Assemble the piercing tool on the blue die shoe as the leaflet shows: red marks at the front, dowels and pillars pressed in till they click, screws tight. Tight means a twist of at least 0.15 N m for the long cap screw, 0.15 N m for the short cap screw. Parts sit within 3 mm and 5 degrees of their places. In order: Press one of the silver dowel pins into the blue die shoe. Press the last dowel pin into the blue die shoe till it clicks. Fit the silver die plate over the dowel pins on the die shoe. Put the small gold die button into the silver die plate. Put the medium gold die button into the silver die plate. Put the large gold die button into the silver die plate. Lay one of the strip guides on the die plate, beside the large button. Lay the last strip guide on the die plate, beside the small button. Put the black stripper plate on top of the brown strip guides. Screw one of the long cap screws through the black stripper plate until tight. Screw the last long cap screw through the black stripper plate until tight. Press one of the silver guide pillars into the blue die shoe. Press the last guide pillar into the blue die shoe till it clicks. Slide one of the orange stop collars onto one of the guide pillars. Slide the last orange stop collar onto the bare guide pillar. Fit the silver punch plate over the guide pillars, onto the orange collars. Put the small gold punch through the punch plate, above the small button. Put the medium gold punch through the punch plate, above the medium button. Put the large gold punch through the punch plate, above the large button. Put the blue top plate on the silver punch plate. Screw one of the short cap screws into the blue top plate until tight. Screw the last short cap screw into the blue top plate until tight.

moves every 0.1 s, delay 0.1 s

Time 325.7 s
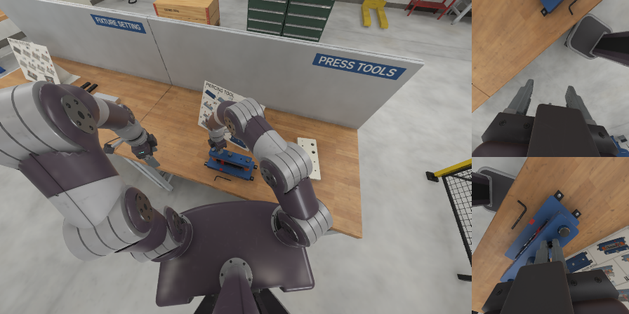C560 R473683363500600500455500589011e502576322 L413640329500600500537500407066e435536281

R500499499500556500500
R500499499500556500500
R501499499500556501500
R501499499500556501500
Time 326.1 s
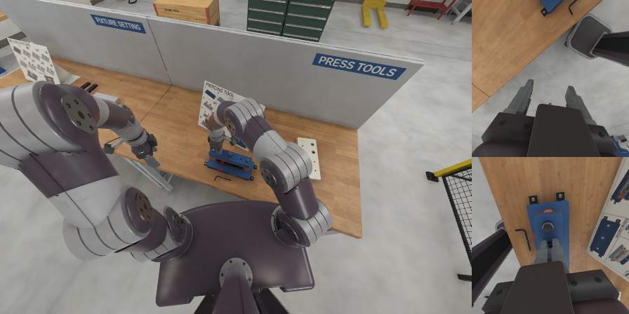C560 R473683363500600500536500593011e501576322 L413640329500600500537500407066e435536282

R501499499500557501500
R501499499500556501500
R501499499500556501500
R501499499500556501500
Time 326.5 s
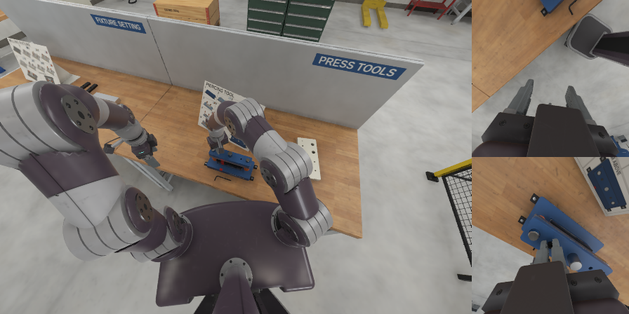C560 R473683363500600500593500536011e502576322 L413640329500600500537500407066e435536282

R501499499500556501500
R501499499500556501500
R501499499500556500500
R501499499500556500500
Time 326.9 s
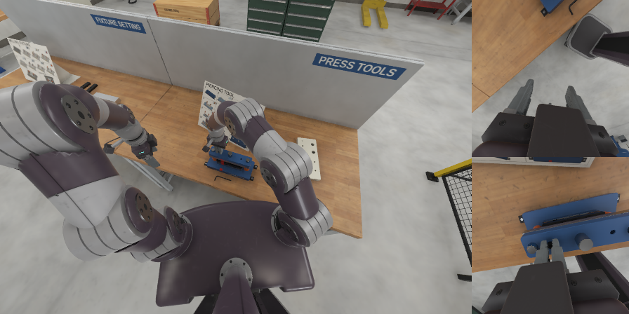C560 R473683363500600500589500455011e502576322 L413640329500600500537500407066e435536281

R501499499500556501500
R501499499500556501500
R501498499500556500500
R501498499500556500500
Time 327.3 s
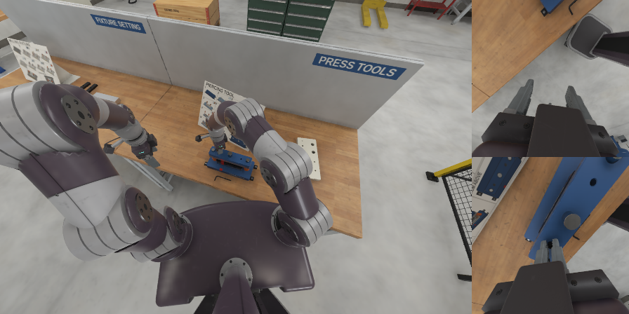C560 R473683363500600500528500404011e502576322 L413640329500600500537500407066e435536281

R501498499501555500500
R501498499501556500500
R501498499500544501500
R501498499500521500500
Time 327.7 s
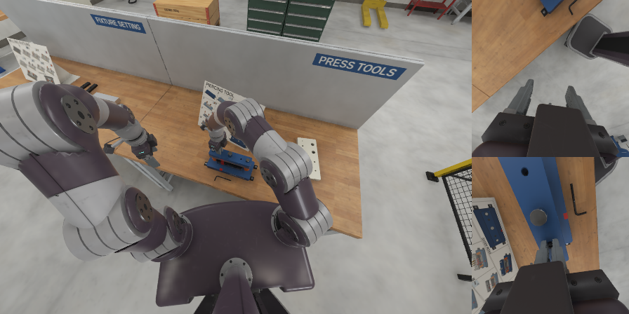C560 R473683363500600500447500415011e502576322 L413640329500600500537500407066e435536281

hold
hold
hold
R501498499501500500510
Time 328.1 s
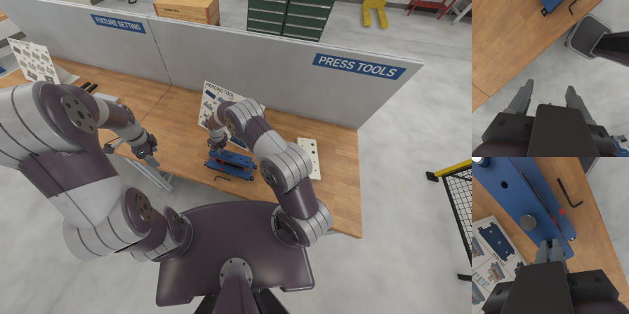C560 R473683363500600500432500427011e502576322 L413640329500600500537500407066e435536281

R501498499501500500509
R501499499500500500500
hold
R501500499500496500500
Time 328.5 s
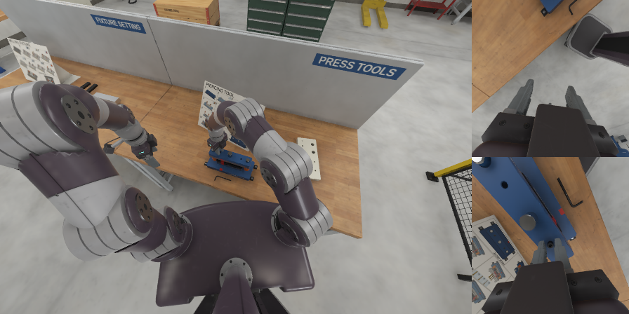C560 R473683363500600500432500427020e502576322 L413640329500600500537500407066e435536282

R501500499500488500500
R501500499500475500500
R502500499500459500500
R502499499500449500500
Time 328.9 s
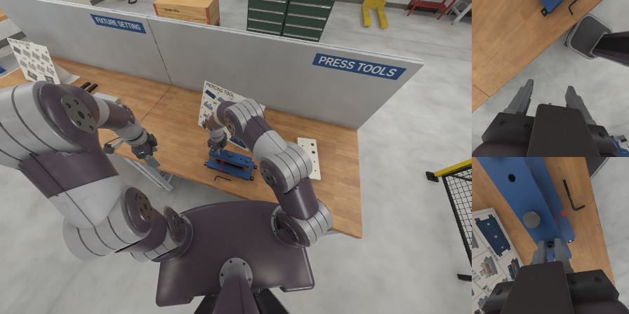C560 R473683363500600500447500415020e502577322 L413640329500600500537500407066e435536281

R501499499500446500500
R501499499500446500500
R501499499500446500500
R501499499500446500500
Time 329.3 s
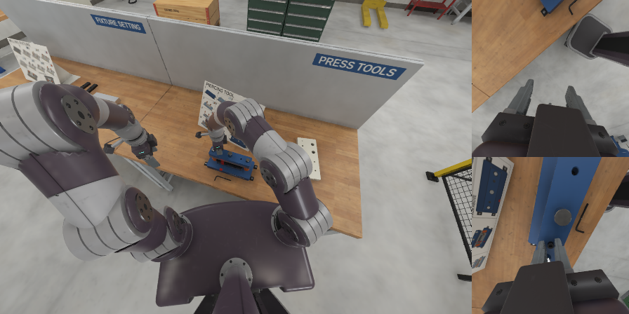C560 R473683363500600500522500403020e502577322 L413640329500600500537500407066e435536282

R501499499500445500500
R501499499500446500500
R501499499500446500500
R501499499500445500500
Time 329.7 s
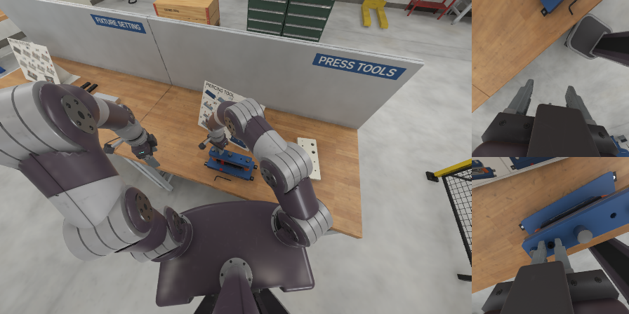C560 R473683363500600500586500449020e502576322 L413640329500600500537500407066e435536282

R501499499500445499500
R501499499500446499500
R501499499500446500500
R501499499500446500500
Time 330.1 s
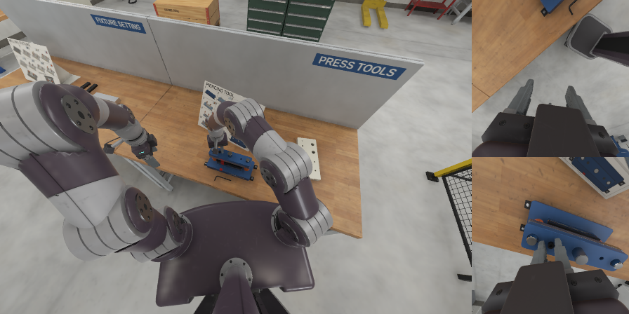C560 R473683363500600500596500528020e502577322 L413640329500600500537500407066e435536282

R501499499500445500500
R501499499500445500500
R502499499500446500500
R502499499501445500500
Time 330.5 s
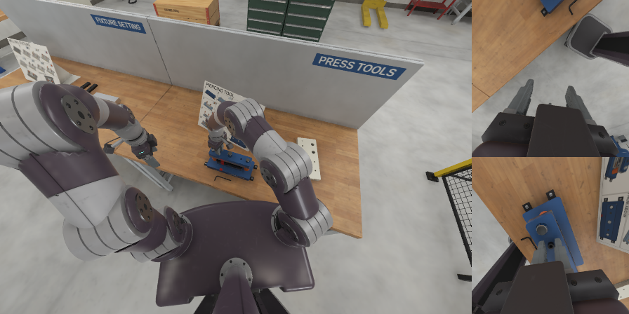C560 R473683363500600500546500589020e502577322 L413640329500600500537500407066e435536282

R501499499501445500500
R501499499500445499500
R501500499500445499500
R501500499500445500500
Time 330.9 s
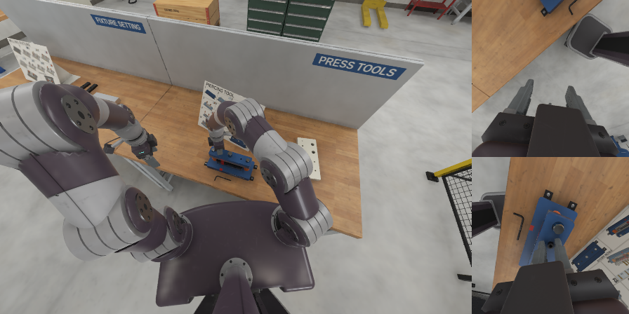C560 R473683363500600500467500594020e502576322 L413640329500600500537500407066e435536282

R501499499500446500500
R501499499500446500500
R501499499501446500500
R501499499501445500500
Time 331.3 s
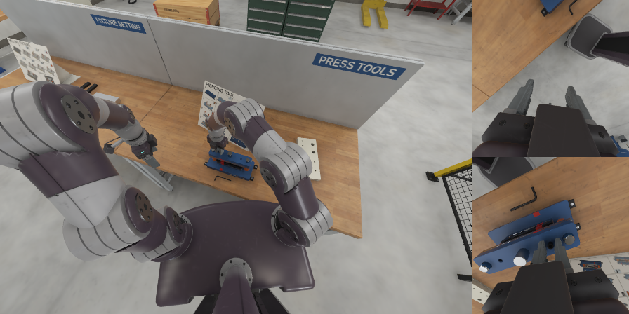C560 R473683363500600500409500541020e502577322 L413640329500600500537500407066e435536282

R501499499500446500500
R501499499500457500500
R501499500500479500500
hold
